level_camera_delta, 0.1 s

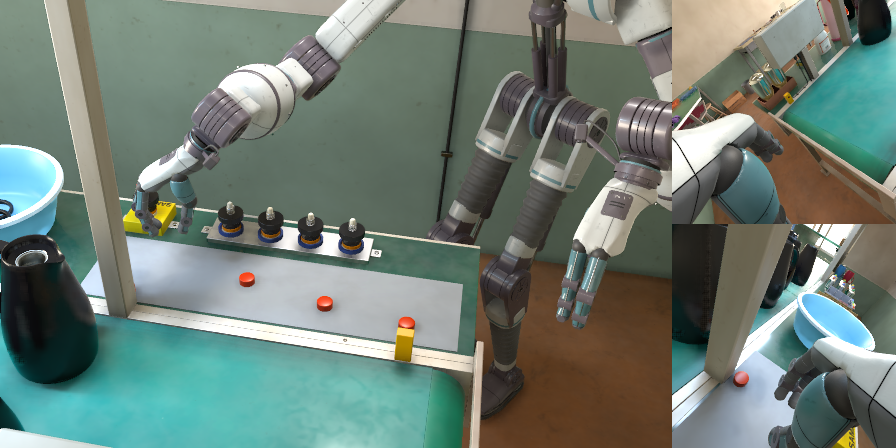R -303 887 1184, 2 100 -8, -100 2 6, 34, tips 21 31 153, 34 85 155, 9 86 154. L 394 741 860, 1 100 0, 51 0 86, 119, tips 21 14 152, 30 -130 154, 6 -130 154. Base. Camera 992, 2 59 80, 100 -3 0

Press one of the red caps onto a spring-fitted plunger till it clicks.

R467520465499510502501t500500500i500500500m500500500 L500500500500500500500m500500500 B500500500
